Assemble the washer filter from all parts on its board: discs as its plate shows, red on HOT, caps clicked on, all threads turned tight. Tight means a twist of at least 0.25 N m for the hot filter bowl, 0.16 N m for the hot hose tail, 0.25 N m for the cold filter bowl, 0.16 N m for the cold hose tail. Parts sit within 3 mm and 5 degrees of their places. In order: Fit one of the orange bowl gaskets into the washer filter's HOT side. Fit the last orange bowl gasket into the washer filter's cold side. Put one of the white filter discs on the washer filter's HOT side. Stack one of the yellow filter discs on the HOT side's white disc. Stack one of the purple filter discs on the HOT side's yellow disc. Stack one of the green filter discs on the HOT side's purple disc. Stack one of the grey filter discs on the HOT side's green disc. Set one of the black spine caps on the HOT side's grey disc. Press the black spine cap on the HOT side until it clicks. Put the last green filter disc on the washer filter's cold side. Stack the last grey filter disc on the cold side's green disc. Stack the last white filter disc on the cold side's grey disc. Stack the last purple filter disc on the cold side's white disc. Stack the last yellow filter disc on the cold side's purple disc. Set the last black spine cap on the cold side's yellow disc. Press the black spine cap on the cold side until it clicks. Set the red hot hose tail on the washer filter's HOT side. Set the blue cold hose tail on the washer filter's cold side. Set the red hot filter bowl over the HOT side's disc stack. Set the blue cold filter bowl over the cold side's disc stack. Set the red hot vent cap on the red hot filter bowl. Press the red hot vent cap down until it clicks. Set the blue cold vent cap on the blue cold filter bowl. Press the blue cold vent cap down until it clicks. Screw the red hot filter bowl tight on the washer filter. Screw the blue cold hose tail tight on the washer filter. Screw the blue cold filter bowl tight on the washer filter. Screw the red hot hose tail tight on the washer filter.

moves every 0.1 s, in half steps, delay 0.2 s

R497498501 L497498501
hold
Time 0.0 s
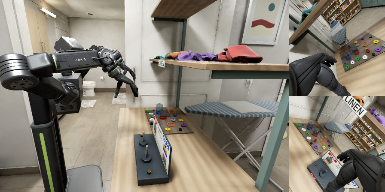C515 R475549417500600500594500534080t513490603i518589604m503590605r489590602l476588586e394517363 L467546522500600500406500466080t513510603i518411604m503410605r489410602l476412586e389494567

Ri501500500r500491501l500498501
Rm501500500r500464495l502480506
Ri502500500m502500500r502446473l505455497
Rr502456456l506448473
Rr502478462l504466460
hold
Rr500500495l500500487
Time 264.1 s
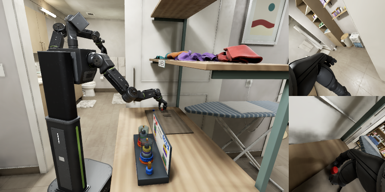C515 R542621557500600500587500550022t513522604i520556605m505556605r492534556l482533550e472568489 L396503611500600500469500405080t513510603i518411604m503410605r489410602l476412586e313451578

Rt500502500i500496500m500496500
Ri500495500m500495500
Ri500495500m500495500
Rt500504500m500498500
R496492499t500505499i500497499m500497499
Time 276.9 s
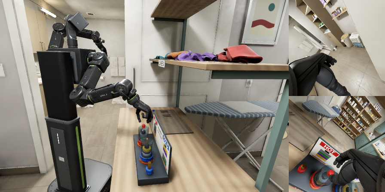C515 R498581416500600500600500502029t513519604i520560605m505560606r492534555l482533550e408559439 L395502611500600500469500405080t513510603i518411604m503410605r489410602l476412586e313451578

R503518626502478501500
R507524638502476501500
R512526644500474500500e497526528
R515528645500472500500e495502502
R517528646501472498500e499480478
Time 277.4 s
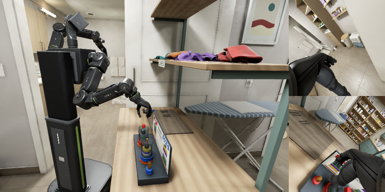C515 R498584438500600500599500516029t513518604i520560605m505561605r492534555l482533550e409568448 L395503611500600500469500405080t513510603i518411604m503410605r489410602l476412586e313451578

R520530644503472499500e510466459
R520532644503472499500e528464455
R522532645502472501500e548480470
R524532646502472501500e567488479
R526532645502472501500e577504497
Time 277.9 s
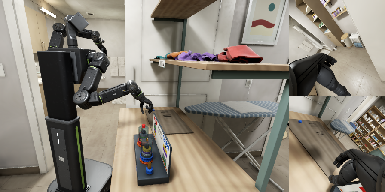C515 R503590467500600499594500535030t513518604i520560605m505561605r492534555l482533550e412564442 L395503611500600500469500405080t513510603i518411604m503410605r489410602l476412586e313451578

R529532643502472501500e590504502
R529532643502472501500e598508511
R529534641502472501500e601514526
R531534642503472499500
R532534640501474498500
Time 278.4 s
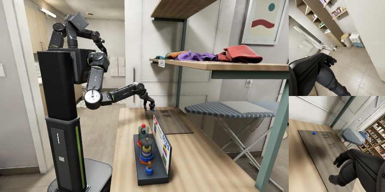C515 R508597496500600499586501552030t513518604i520560605m505561605r492534555l482533550e430565443 L396503611500600500469500405080t513510603i518411604m503410605r489410602l476412586e313451578

R532534640501476498500
R532536640500478500500
R533536638500478500500
R533538638500480500500
R530536629501480498500
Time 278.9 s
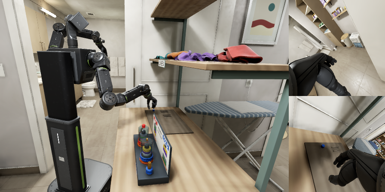C515 R515604524500600500576500566030t513518604i520560605m505561605r492534555l482533550e448571457 L396503611500600500469500405080t513510603i518411604m503410605r489410602l476412586e313451578

R525532612501484498500
R518528589501486498500
R513522566501490498500
R506516542503492499500
R503508522502494501500
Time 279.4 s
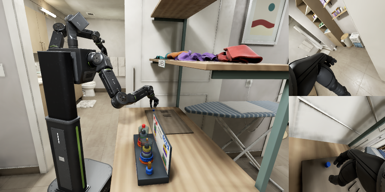C515 R520611548500600500567500574030t513518604i520560605m505561605r492534555l482533550e459573473 L396503612500600500469500405080t513510603i518411604m503410605r489410602l476412586e313451578

R501504509500496500500
R499500502
hold
hold
hold
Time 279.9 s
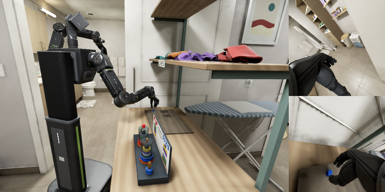C515 R521613552500600500564500576030t513518604i520560605m505561605r492534555l482533550e461573475 L396503611500600500469500405080t513510603i518411604m503410605r489410602l476412586e313451578

hold
hold
R497498497
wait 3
R498512499
R499526497
R499534497
R499534497
R498528499
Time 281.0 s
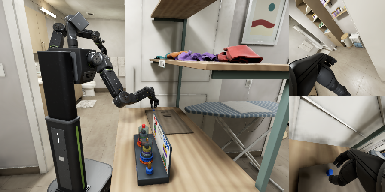C515 R521615552500600500565500576030t513518604i520560605m505561605r492534555l482533550e460573475 L396503611500600500469500405080t513510603i518411604m503410605r489410602l476412586e313451578

R498520499
R498512499
hold
hold
hold
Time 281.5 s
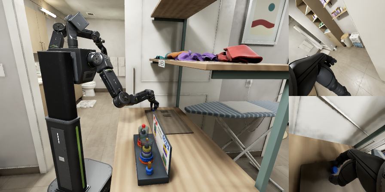C515 R521620551500600500565500576030t513518604i520560605m505561605r492534555l482533550e459574476 L396503611500600500469500405080t513510603i518411604m503410605r489410602l476412586e313451578

hold
R498498499503498499500t500506500i500495500m500494500
Rt500510500i500490500
Rt500505500i500494500m500494500
Rt500504500i500495500m500494500
Rt500500499i500499500m500499500
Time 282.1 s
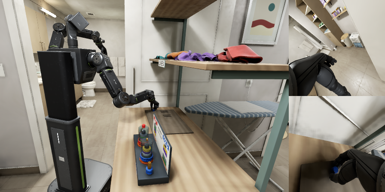C515 R521621552500600501564499577016t513525604i520553605m505555606r492534555l482533550e459574476 L396503611500600500469500405080t513510603i518411604m503410605r489410602l476412586e313451578

Rt500507498i500496499m500497498r500500499
Rt501514496i499493498m500494497r500500497l501500498
Rt502517494i499491497m500492496
R497492497t502515495
R496484494500502500500i498491497r500500498l501500498
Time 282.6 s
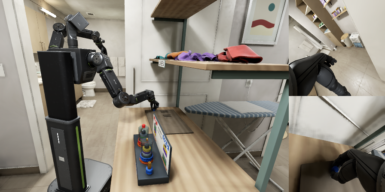C515 R521621552500600501564499577010t513529603i520551605m505552604r492534553l482533548e459574476 L396503611500600500469500405080t513510603i518411604m503410605r489410602l476412586e313451578

R493472483500504500500r500500498
R488462466500508500500i498492497r500500498l500500498
R480454442500512500500r500500498l500500498
R473448419500516500500
R468444398500518500500r500500498l500501498
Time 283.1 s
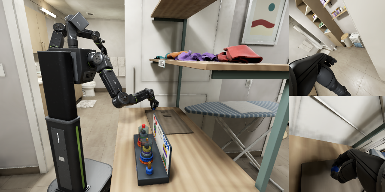C515 R520616547500600501567499575009t513529604i520550605m506551604r492533550l482533546e457574471 L396503612500600500469500405080t513510603i518411604m503410605r489410602l476412586e313451578

R465444382500520500500
R463448373499522502500
R463450369497524501500
R464452367497524501500m499493498r500501499l500501499
R464454365498524499500
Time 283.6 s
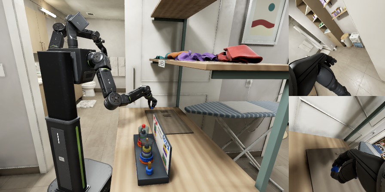C515 R513605525500600501576499565009t513529604i520550605m506551604r492533549l482534544e445570455 L396503611500600500469500405080t513510603i518411604m503410605r489410602l476412586e313451578

R467456364500524500500
R467458362500524500500
R470460361500526500500t502515495r499501499
R470462361498526499500
R473462359497526501500e416456460
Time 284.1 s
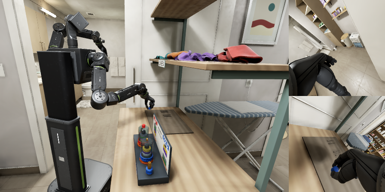C515 R507597498500600501586499551009t513529604i520550605m505551605r492534547l482535543e428563441 L396503611500600500469500405080t513510603i518411604m503410605r489410602l476412586e313451578

R474464362497526501500e421454466
R476464361500526500500e424470482
R478466361500526500500e431480493
R481468360500526500500e437476493
R481470360500526500500e446458484
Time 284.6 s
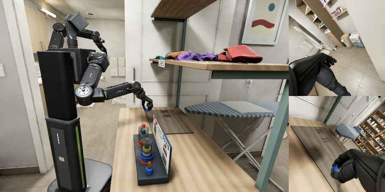C515 R502589471500600501594500535009t513529604i520550605m505551605r491535547l482535543e412555435 L395503611500600500469500405080t513510603i518411604m503410605r489410602l476412586e313451578

R483472359498524499500e457460485
R486472358498524499500e468470489
R488474356498524499500e482500504
R492476358498526499500e500526517
R494480358500526500500e519544526
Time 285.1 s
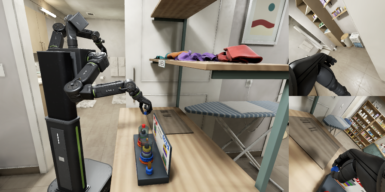C515 R500584443500600501598500519009t513529604i520550605m505551605r491535547l482535543e404549433 L395503611500600500469500405080t513510603i518411604m503410605r489410602l476412586e313451578

R496482359499524502500e530538519
R498486360499524502500e534514501
R500488358499522502500e535490485
R503490357498522499500e541482478
R507490358498522499500t501515494r500501500e550478477
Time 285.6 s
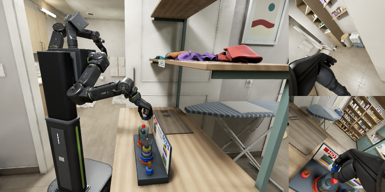C515 R499580414500600501600500502009t513529604i520550605m505551605r491535547l482535543e408554435 L395503611500600500469500405080t513510603i518411604m503410605r489410602l476412586e313451578

R510494368498522499500
R510498385497520501500
R511500408497516501500
R508502433497514501500
R506502458498512499500
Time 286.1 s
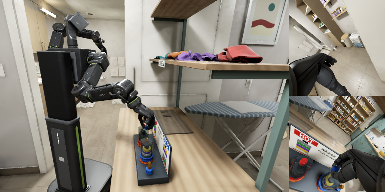C515 R501579389500600501599500488009t513529603i520550605m505551605r491536547l482535543e418549430 L396502611500600500469500405080t513510603i518411604m503410605r489410602l476412586e313451578

R503502478
R501500492498506499500
hold
hold
hold
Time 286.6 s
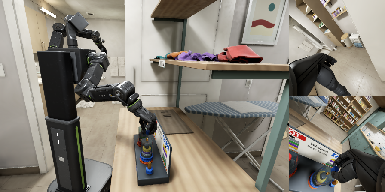C515 R502580383500600501598500483009t513529603i520550605m505551605r491536547l482535543e421547429 L395502611500600500469500405080t513510603i518411604m503410605r489410602l476412586e313451578

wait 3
R499500502
hold
hold
R494512504t501514495
R492522506
R492530506
R495528502
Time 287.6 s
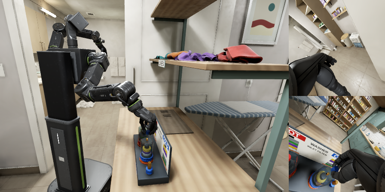C515 R502581384500600500598500483009t513529603i520550605m505551605r491536547l482535543e420548430 L396502611500600500469500405080t513510603i518411604m503410605r489410602l476412586e313451578

R497524501
R498520499
R497518501
R497518501
hold
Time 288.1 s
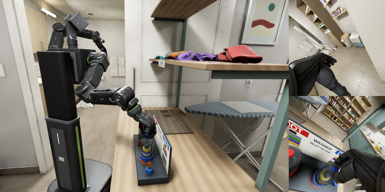C515 R501586384500600500598500482009t513529603i520550605m505551605r491536547l482535543e420550431 L395502611500600500469500405080t513510603i518411604m503410605r489410602l476412586e313451578

hold
hold
hold
Rt501507498i499496499m500496499
R499500502500498500500t501500500i500499500m500499500
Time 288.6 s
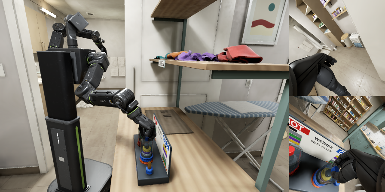C515 R501588384500600500598500482009t512529603i520550605m505552605r491536547l482535543e420551431 L395502611500600500469500405080t513510603i518411604m503410605r489410602l476412586e313451578

Rt500499500i500501500m500501500
R497498501500500500500t500499500i500502500m500502500
R497488501t500499500i500503500m500503500
R498476499t500498500i500503500m500503500
R503468499t501493500i500506500m500507500r500500502l500500502
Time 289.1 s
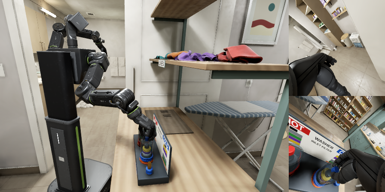C515 R501588384500600500599500483014t512527604i520552605m505554605r491536547l482535543e420551431 L395502611500600500469500405080t513510603i518411604m503410605r489410602l476412586e313451578

R510468497i500506500m500505500r500499503l500499503
R524478491r500498506l500498505
R536490487
R534500488t500499501r500500503l500500502
R522508493r500500502l501500501
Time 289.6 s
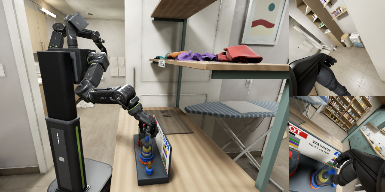C515 R504583383500600501598500483026t513520604i520559605m505560605r491534552l481533547e423548430 L395502611500600500469500405080t513510603i518411604m503410605r489410602l476412586e313451578

R508514496m501500500r500500502l501500501
R500518500
R497522501l500500501
R498530499r500500501l500500501
hold
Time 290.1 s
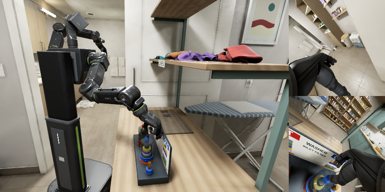C515 R507584382500600500599500483027t512520605i520559605m506560605r491534555l482533549e427547429 L395503611500600500469500405080t513510603i518411604m503410605r489410602l476412586e313451578

R501530498t501498500
Rt501497501
Rt501497501
Rt502496501
Rt502496502
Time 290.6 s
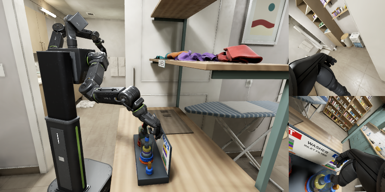C515 R507585382499600500599501483026t512521603i520559605m506560605r491534555l482533550e427547429 L394503612500600500469500405080t513510603i518411604m503410605r489410602l476412586e313451578

R501518496
R501504496t502496502
R499494497t502495502
R494490500
R481488506
R466492514
R463500515t499501499
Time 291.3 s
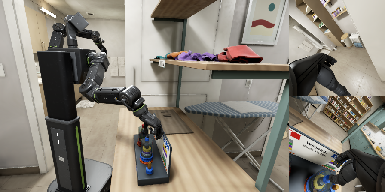C515 R507584382499600500598501483030t514517605i520559605m506560605r491534555l482533550e426547429 L396502611499600500469500405080t513510603i518411604m503410605r489410602l476412586e313451578

R471514511t499503499
R483522505
R495526502
R497522501
hold
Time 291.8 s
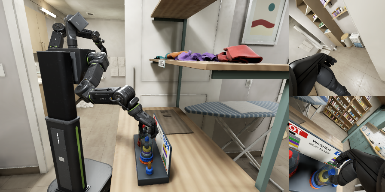C515 R502586384500600500598500483028t513519605i520559605m506560605r491534555l482533550e421550431 L395502611500600500469500405080t513510603i518411604m503410605r489410602l476412586e313451578

hold
hold
hold
hold
Rt500503500i500498500m500497500
R498498499500498500500t500505500i500496500m500495500
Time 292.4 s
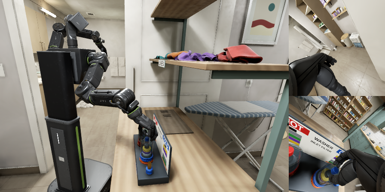C515 R502588384500600500598500483028t513519605i520559605m506560605r491534555l482533550e421550431 L395502611500600500469500405080t513510603i518411604m503410605r489410602l476412586e313451578

Rt500505500i500496500m500495500
R498498499500500500500t500505500i500496500m500495500
R498496499t500504500i500496500m500495500
R499490502t500504500i500496500
R499480502t500503499i500499500m500499499
R499470502t500505498m499498498r500500498l500500498
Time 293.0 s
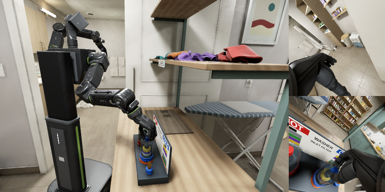C515 R502588384500600500599500483015t513525605i520553605m506552606r491534555l482533550e421550431 L395502611500600500469500405080t513510603i518411604m503410605r489410602l476412586e313451578

R497474501t500504499m499499499
Rt500505499i500498500m500497500r500500497l501500498
Rm500498500l501501498
R498496499r500500498
Rt500498500m500501500r500500503l500500503
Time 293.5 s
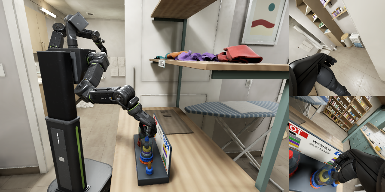C515 R502584384500600500599500483009t513530604i520552605m505550605r492534553l482533548e420549430 L395502611500600500469500405080t513510603i518411604m503410605r489410602l476412586e313451578

Rt499498501r500500502l500500501
Rl500500501
Rm500501501r500500501l500500501
hold
Rt500498500i500502500m500502500
R497492501t500492500i500507500m500507500
R497484501t500491500i500509500m500508500
R498480506498494499500i500507500m500507500
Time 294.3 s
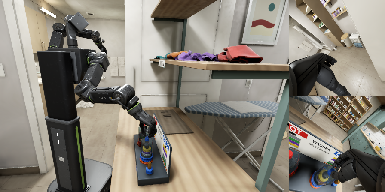C515 R502584384500600500599500483011t512527604i520552605m505552605r492534555l482533550e420548430 L395502611500600500469500405080t513510603i518411604m503410605r489410602l476412586e313451578

R498480512498486499500
R495484532500476500500
R491488556500468500500
R487492587500460500500
R484498615500454500500
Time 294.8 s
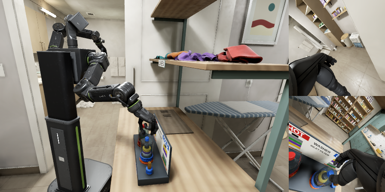C515 R501580386500600500600500491027t512519604i520560605m505560605r492534555l482533550e419548430 L395502611500600500469500405080t513510603i518411604m503410605r489410602l476412586e313451578

R479504634502450501500
R476510644502448501500
R474514648502448501500
R472516647502448501500
R471516645502448501500
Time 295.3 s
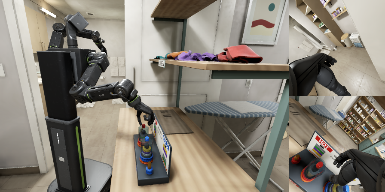C515 R498581410500600499598500522028t512519604i520560605m505560605r492534555l482533550e410553434 L395502611500600500469500405080t513510603i518411604m503410605r489410602l476412586e313451578

R468518641502448501500e472530531
R469518639503448499500e478528528
R467518639503446499500e476508513
R467518637502446501500e474476489
R466518634502448501500e479450469
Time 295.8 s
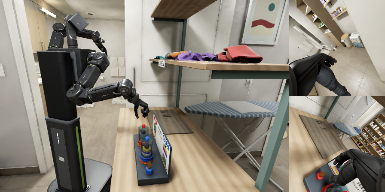C515 R493584438500600499584500554028t512519604i520560605m505560605r492534555l482533550e404558439 L395503611500600500469500405080t513510603i518411604m503410605r489410602l476412586e313451578

R465518632504448501500e489434458
R464516629504448501500e504428453
R463516627504448501500e519434456
R461516626502448501500e530470474
R461516624502448501500e537504492
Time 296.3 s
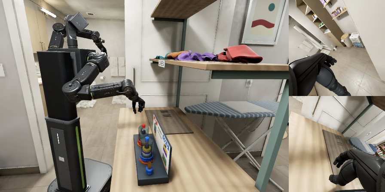C515 R486588464501600499559501581028t512519604i520560605m505560605r492534555l482533550e402546432 L395503611500600500469500405080t513510603i518411604m503410605r489410602l476412586e313451578

R461514624502448501500e546526503
R464512623502448501500
R462510622502448501500
R463510620502448501500
R463508618500448500500
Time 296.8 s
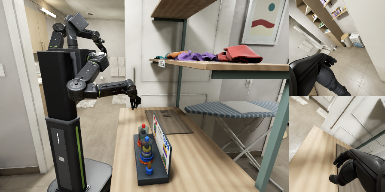C515 R479591488500600499528500596028t512519604i520560605m505560605r492534555l482533550e411549431 L395503611500600500469500405080t513510603i518411604m503410605r489410602l476412586e313451578

R464506617500448500500
R462506616500448500500
R463504614502448501500e614526531
R463504614502448501500e630510534
R461502613502448501500e641504545
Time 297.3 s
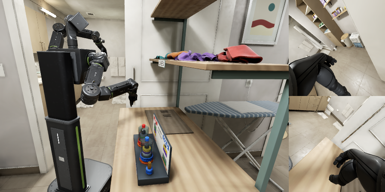C515 R471593514500600499489501599028t512519604i520560605m505560605r492534555l482533550e430555435 L395503611500600500469500405080t513510603i518411604m503410605r489410602l476412586e313451578

R461500612500448500500e653490553
R462498610500448500500e652490569
R463496606500448500500e651480584
R465496602502450501500e647468595
R467494595502450501500
